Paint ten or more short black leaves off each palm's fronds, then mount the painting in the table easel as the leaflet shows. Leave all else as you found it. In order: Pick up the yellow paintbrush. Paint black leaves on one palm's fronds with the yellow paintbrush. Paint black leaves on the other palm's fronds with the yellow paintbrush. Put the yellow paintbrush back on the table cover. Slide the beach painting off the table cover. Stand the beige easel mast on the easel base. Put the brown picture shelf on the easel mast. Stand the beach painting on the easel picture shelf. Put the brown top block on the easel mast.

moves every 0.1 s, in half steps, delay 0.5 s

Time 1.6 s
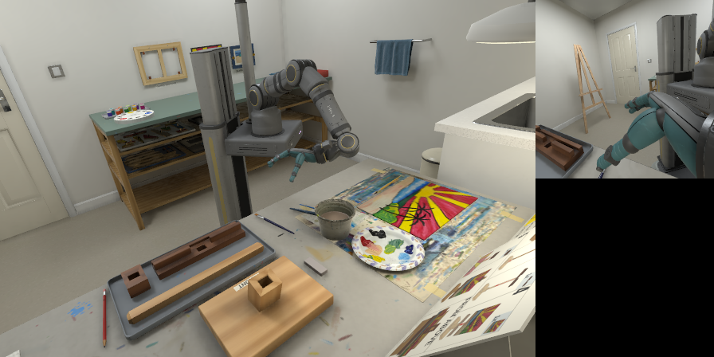C526 R504600459426552457438475574081t513490603i518589604m503590605e528538518

hold
R500494500
R500480500e500482500
R500462500e500464500
R500444500e500448502
R500442500e500446502
R500444500e500446502
R500448500e500448500
R500454500e500452498
R500466500e501462496
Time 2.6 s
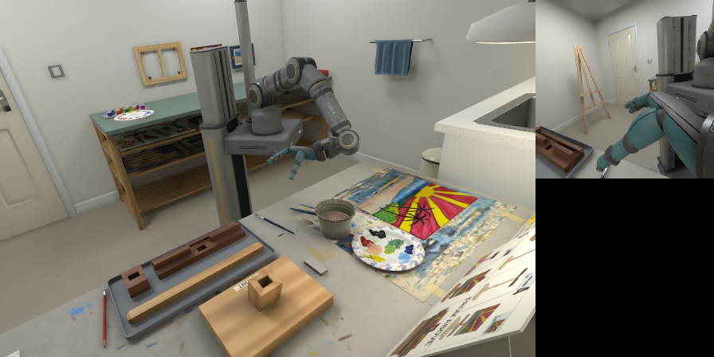C526 R504595459426552457438475574081t513490603i518589604m503590605e528532518

hold
hold
hold
hold
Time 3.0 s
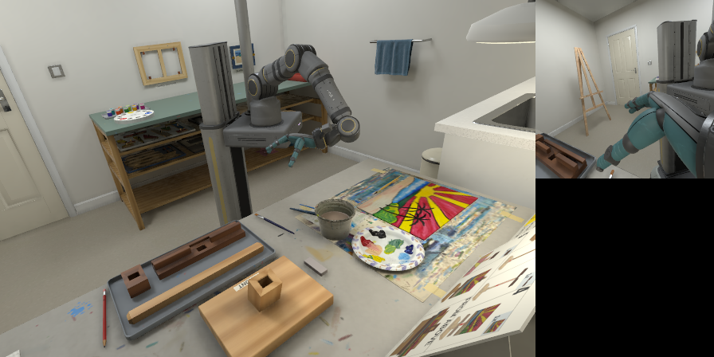C526 R504585459426552457438475574081t513490603i518589604m503590605e528523518

hold
hold
R504500501498500498500
R510504500491498492500
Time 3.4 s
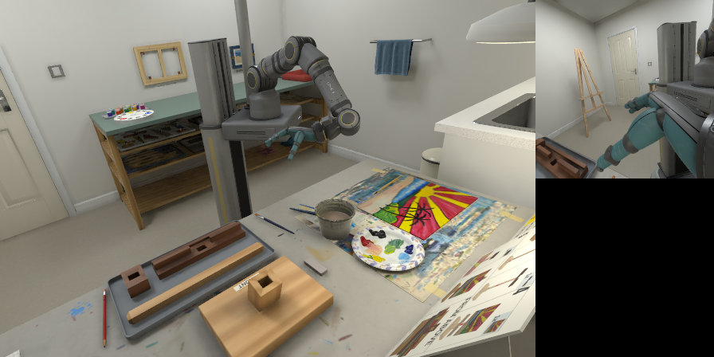C526 R504582459426552457438475574081t513490603i518589604m503590605e528520518

R522510500480496483500
R538518500469494469500
R559524501457494455500e505458529
R580530505447496441500e506448539
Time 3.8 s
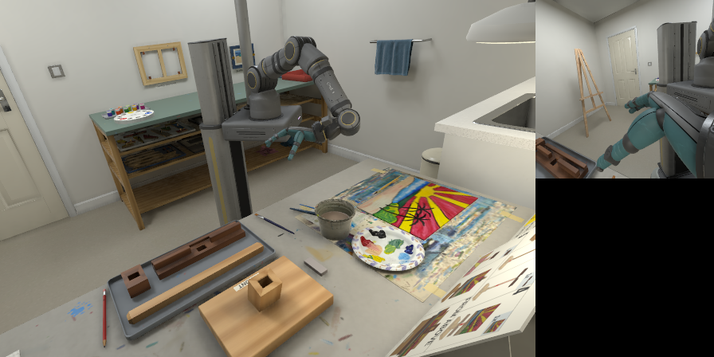C526 R504582459426552456438475574081t513490603i518589604m503590605e528520518

R603530514439502425500e504440549
R628528524435510411500e497432556
R648518538435522399500e490428563
R666506553439534385500e481426568
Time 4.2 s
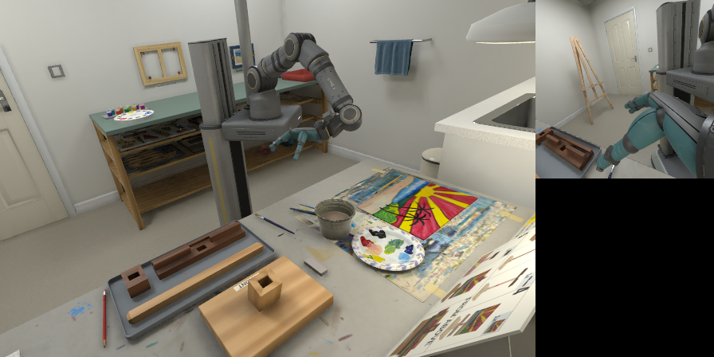C526 R510585459437555445434498575081t513490603i518589604m503590605e529516521

R677492569449544376500
R683474584460552368500
R679454597475558362500
R670432604492560361500
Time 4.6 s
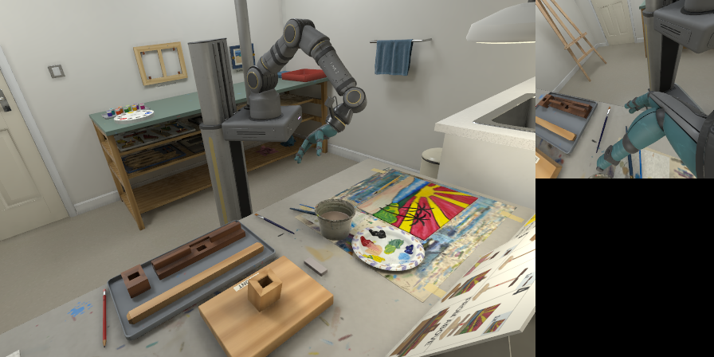C526 R532590462462554425452558566081t513490603i518589604m503590605e529504530

R653416609505556365500
R631404606517550371500
R605398602525544380500
R581398592531536394500
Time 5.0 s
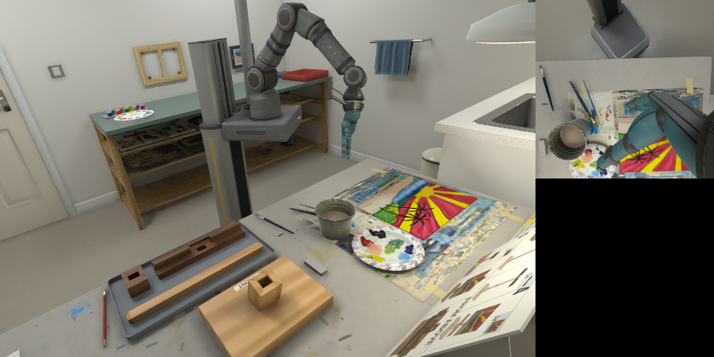C526 R565587475481554418531582548081t513490603i518589604m503590605e524492544

R558404580531528408500
R540416565528522424500
R524434550524514441500
R515454533517508458500
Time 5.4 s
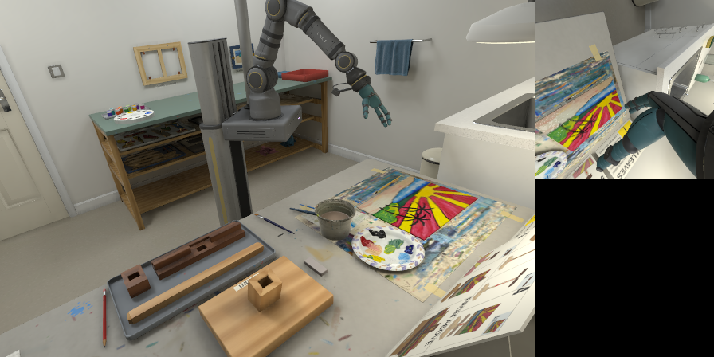C526 R590571495505566425592527530081t513490603i518589604m503590605e514484556

R507474517510504477500
R503490505504502490500
R502498500
hold
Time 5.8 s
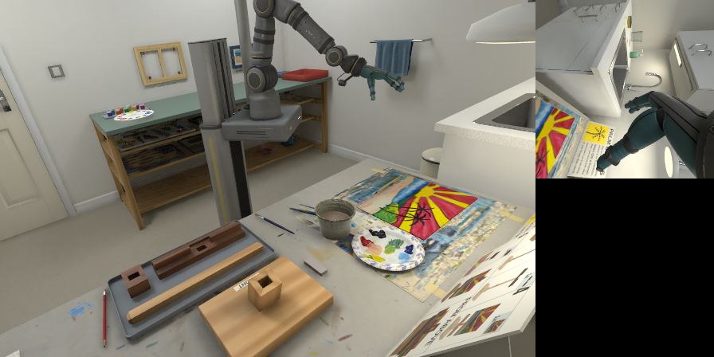C526 R599556508529570435595474514081t513490603i518589604m503590605e505481561

hold
hold
hold
hold
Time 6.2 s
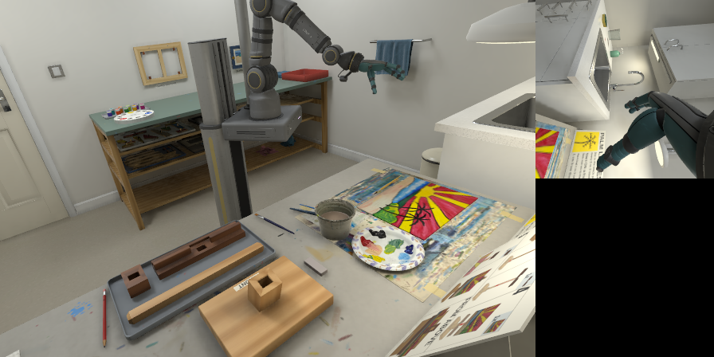C526 R600552510535570437592463511081t513490603i518589604m503590605e503481563

hold
R501500496
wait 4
B503498494
B508494483
B515488468
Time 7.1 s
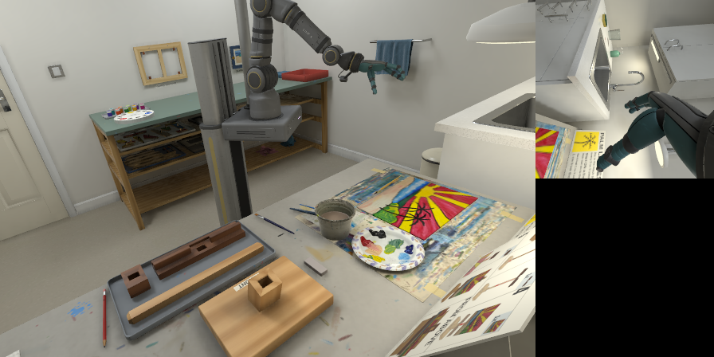C526 R600553510535570437592464511081t513490603i518589604m503590605e503481562

B522482455
B527478444
R502500496 B531474434
B534471427
B536469422
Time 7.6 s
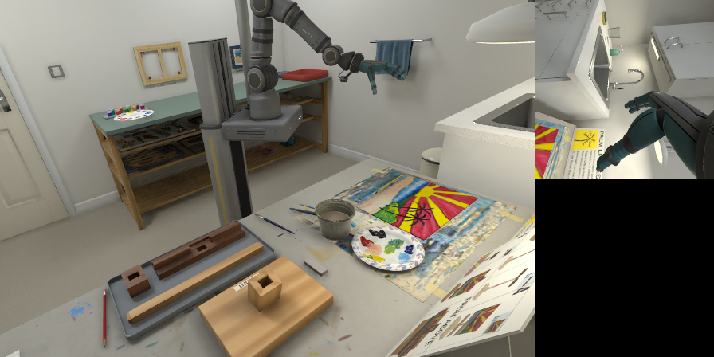C526 R599552505533569436593464509081t513490603i518589604m503590605e505481558

B537469421
B536469421
B535470425
B532473431
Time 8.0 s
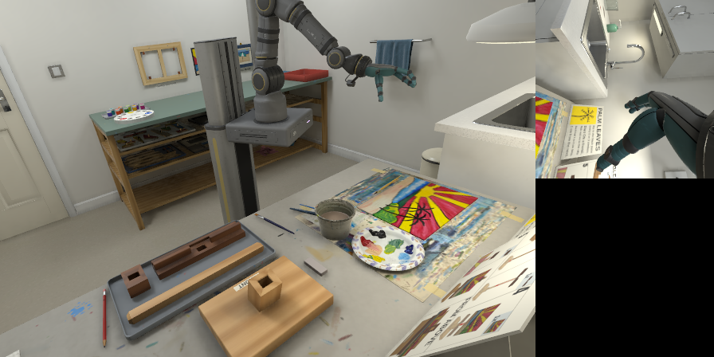C526 R594552473522569432593464493081t513490603i518589604m503590605e510481540

B528477440
B523481451
B518486463
B511491477
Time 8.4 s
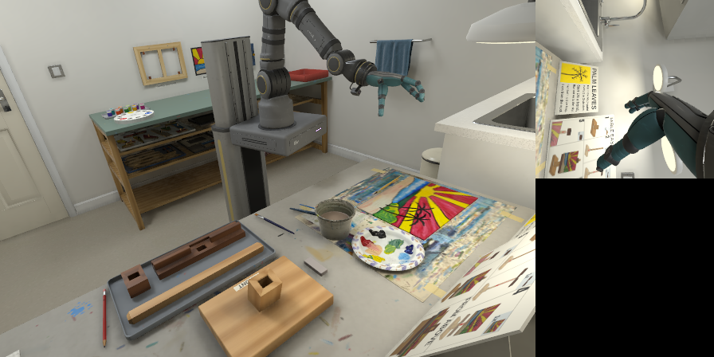C526 R578553432506570428589464472081t513490603i518589604m503590605e511481517

hold
hold
hold
hold
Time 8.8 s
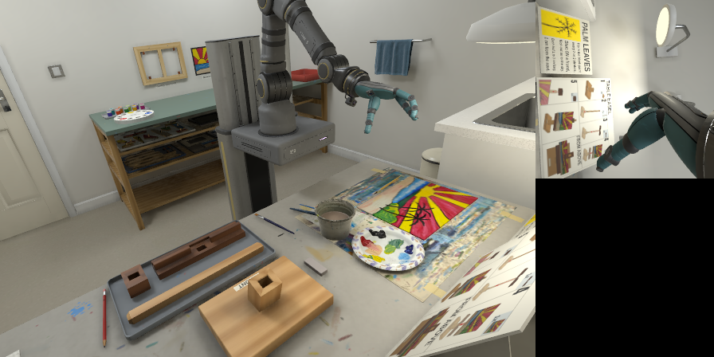C526 R561553405495570428583464458081t513490603i518589604m503590605e509481502

hold
E503501
E519508
E549520
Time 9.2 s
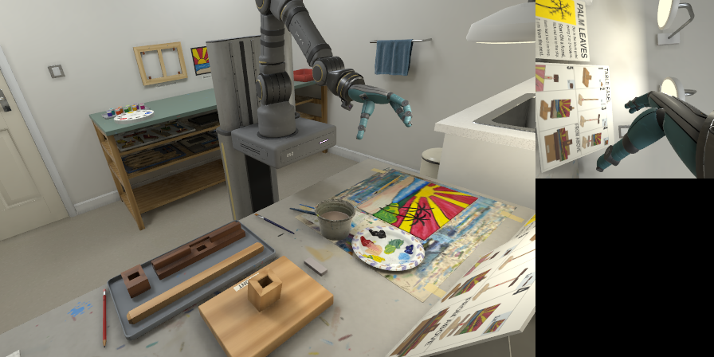C526 R558552402493570428582464456081t513490603i518589604m503590605e509481500

E584535
E615548
E633555
E637557
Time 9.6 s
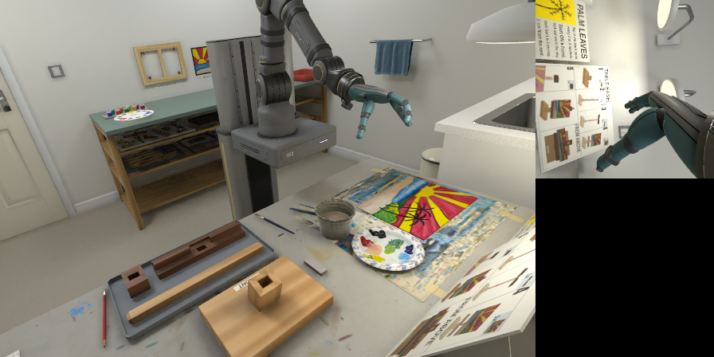C526 R558552402493570428582464456081t513490603i518589604m503590605e509481500

E625551
E598540
E561525
hold
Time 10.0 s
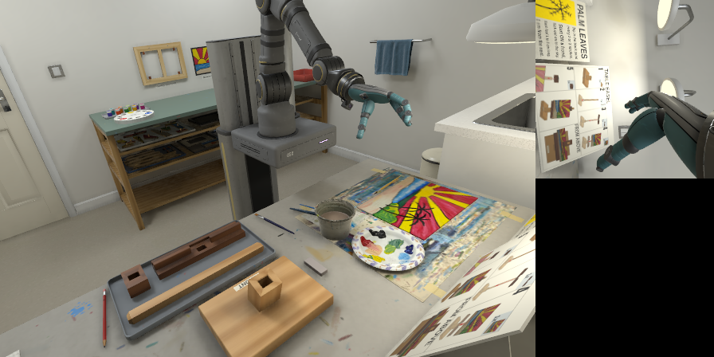C526 R558552402493570429582464456081t513490603i518589604m503590605e509481500

hold
hold
hold
hold
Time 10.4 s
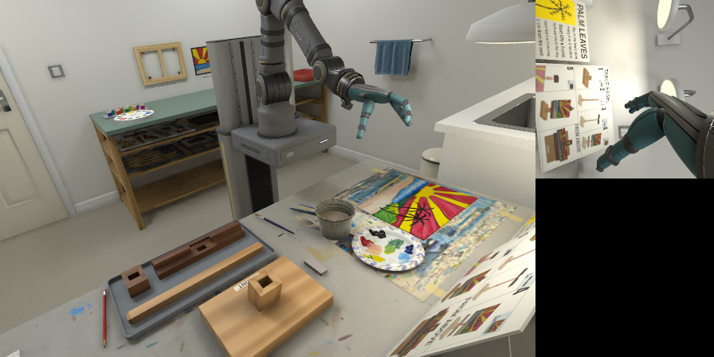C526 R558552402493570429582464456081t513490603i518589604m503590605e509481500

hold
hold
Ri499500500m500494500
Ri498500500m500472495
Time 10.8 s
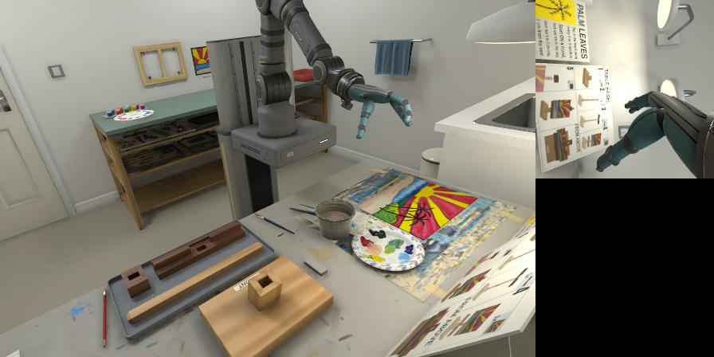C526 R558552402493570429582464456081t513490603i518589604m503590605e509481500

Ri496500500m501453477
Ri496500500m502455463
Rm502473465
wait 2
Rm500499495
R500500500t500502501i500497501
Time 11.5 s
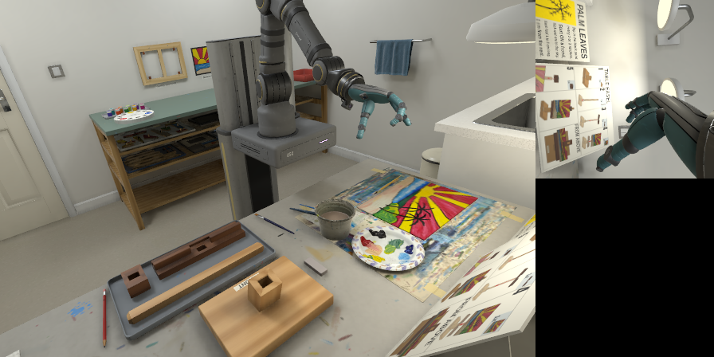C526 R558552402493570429582464456065t513490603i514589604m504546586e509481500

R505506509503500499500t500508501i500492499m500500497
R510516521505502498500t500511498i500488494
R519530538513504497500t500512494i500488490
R528542556517504497500i500489487
